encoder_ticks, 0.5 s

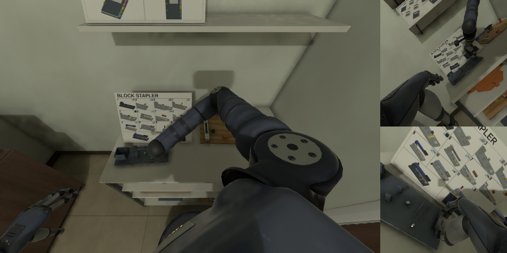R joints 72 35 -110 111 32 -89 126, 477 -168 847, 0 0 -100, 81 -59 0, 31, tips 15 25 124, 24 70 125, 6 70 125, -10 42 56, -22 41 51. L joints 107 81 -145 124 -129 -5 -163, 424 225 957, 27 -32 -91, -58 69 -42, 96, tips 15 12 123, 21 -106 124, 4 -106 125, -13 -107 122, -28 -104 102. Torso joints 760. Base. Head -41 49. Camera 109 -50 1468, 49 -42 -76, -65 -76 0
2864,2446,798,3307,2415,1034,3483,31,15,25,124,24,70,125,6,70,125,-10,42,56,-22,41,51,3264,2968,397,3458,575,1990,192,96,15,12,123,21,-106,124,4,-106,125,-13,-107,122,-28,-104,102,760,0,0,2048,1587,2610

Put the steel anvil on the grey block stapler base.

2837,2477,786,3343,2312,1050,3555,16,17,46,118,23,60,123,5,62,122,-10,42,56,-21,41,51,3264,2968,398,3459,575,1991,192,96,15,12,123,21,-106,124,4,-106,125,-13,-107,122,-28,-104,102,760,0,0,2048,1588,2610
